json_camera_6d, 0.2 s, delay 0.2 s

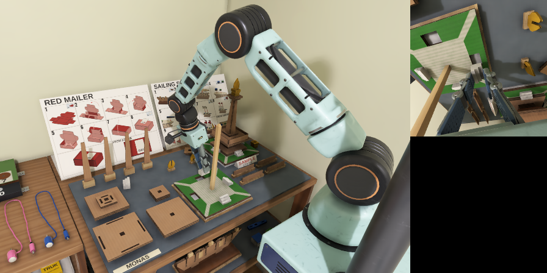R -7 107 1043, 24 79 57, -58 -36 73, 23. Base. Camera 674, 8 -87 -48
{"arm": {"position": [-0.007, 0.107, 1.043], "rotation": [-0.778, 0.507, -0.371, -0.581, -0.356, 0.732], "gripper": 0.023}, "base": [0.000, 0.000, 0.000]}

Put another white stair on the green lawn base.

{"arm": {"position": [-0.020, 0.119, 1.039], "rotation": [-0.773, 0.506, -0.382, -0.589, -0.349, 0.729], "gripper": 0.019}, "base": [0.000, 0.000, 0.000]}
